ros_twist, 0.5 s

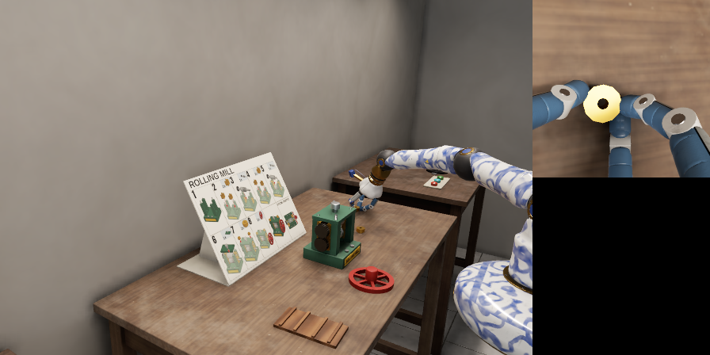R 673 -465 817, 44 -25 -86, -50 -86 0, 17, tips 0 -38 146, 7 2 147, -5 2 147. Base. Camera 100 1064 1402, 53 -80 -28, -83 -56 1

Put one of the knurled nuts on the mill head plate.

twist: {linear: {x: -0.006, y: 0.028, z: 0.064}, angular: {x: -0.09, y: -0.03, z: 0.08}}
gripper: {position: 0.014}
thumb: {thumb_x: 0.000, thumb_y: 0.000, thumb_z: 0.000}
index: {index_x: 0.000, index_y: 0.000, index_z: 0.000}
middle: {middle_x: 0.000, middle_y: 0.000, middle_z: 0.000}
cmd_vel: {linear: {x: 0.000, y: 0.000}, angular: {z: 0.000}}
